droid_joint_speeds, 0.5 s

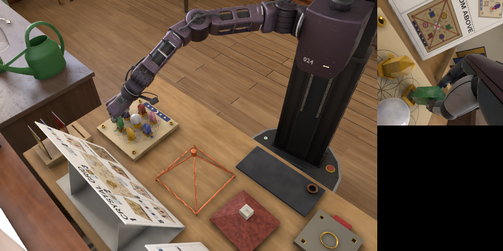R joints 96 50 -121 51 75 -40 17, 630 -496 77, -5 -41 -91, 99 -13 0, 8, tips 13 24 104, 13 51 105, 5 38 52, -8 35 48, -18 35 43. Torso joints 572. Base. Camera 1073 186 881, -52 -42 -75, -59 81 -5

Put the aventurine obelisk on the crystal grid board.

[-0.06, -0.04, 0.03, -0.08, 0.06, 0.02, -0.08, 1.00, 0.000, 0.000, 0.000, 0.000, 0.000, 0.000, 0.000, 0.000, 0.000, 0.000, 0.000, 0.000, 0.000, 0.000, 0.000, 0.000, 0.000, 0.000, 0.000]
